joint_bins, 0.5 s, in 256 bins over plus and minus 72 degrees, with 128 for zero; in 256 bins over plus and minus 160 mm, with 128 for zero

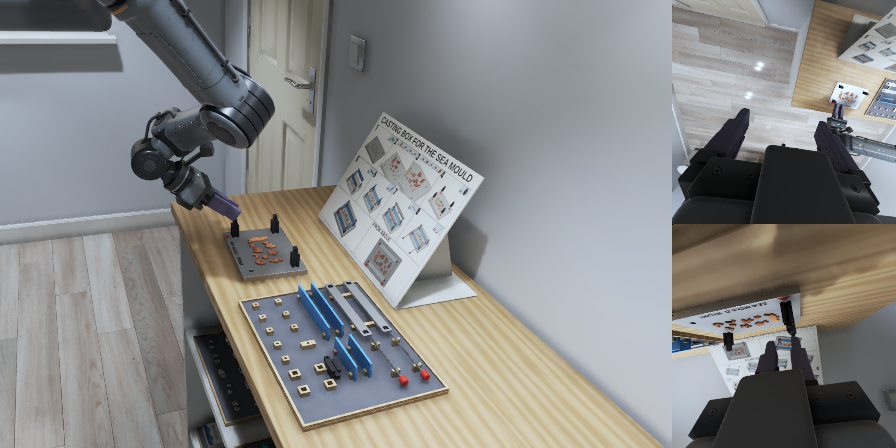R joints 42 0 -114 86 -59 -99 -2, 317 33 85, 79 -8 -60, 10 100 0, 22. L joints 153 49 -142 106 -83 35 131, 440 374 555, 0 0 -100, 0 -100 0, 94. Torso joints 726. Base. Camera -6 -1152 665, 39 81 -44, 91 -40 8

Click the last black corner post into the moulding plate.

107 165 173 151 130 129 113 58 128 128 128 128 128 128 128 255 128 128 128 128
